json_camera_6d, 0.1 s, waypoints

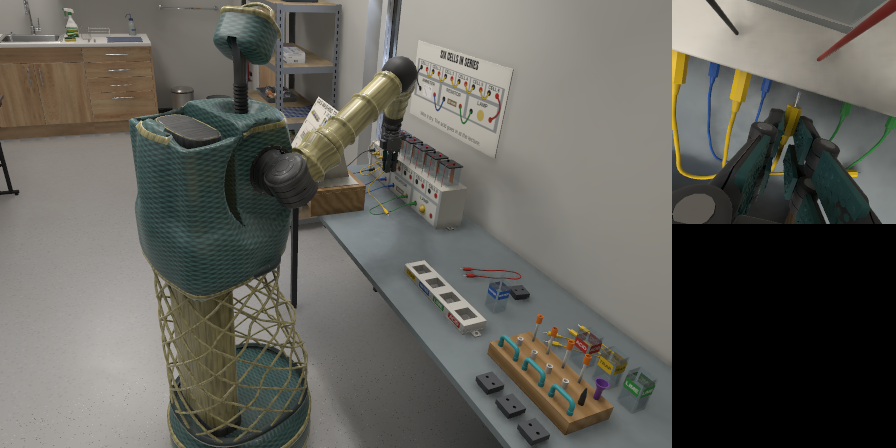R 235 -249 2246, -2 88 48, 38 45 -81, 12. Base. Camera 957, 5 -88 -46
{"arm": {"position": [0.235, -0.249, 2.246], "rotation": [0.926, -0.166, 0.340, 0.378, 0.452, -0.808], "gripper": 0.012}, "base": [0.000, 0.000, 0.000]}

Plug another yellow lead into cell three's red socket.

{"arm": {"position": [0.239, -0.250, 2.248], "rotation": [0.923, -0.171, 0.345, 0.384, 0.452, -0.805], "gripper": 0.000}, "base": [0.000, 0.000, 0.000]}
